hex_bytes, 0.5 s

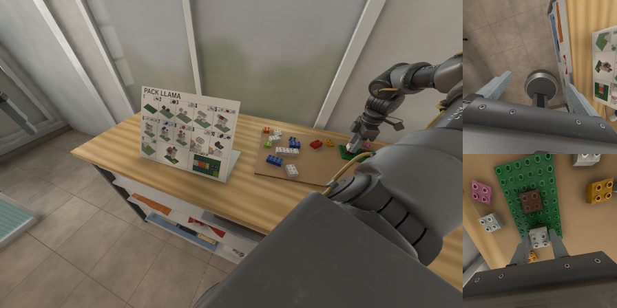R 531 438 517, 0 100 0, -31 1 -95, 38. L -484 186 243, 0 100 0, 78 0 63, 110. Base. Head -39 43. Camera 489, 0 68 73, 100 0 0

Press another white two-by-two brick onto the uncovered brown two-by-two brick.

80780578880080080099F800800800800800800000800800800800800
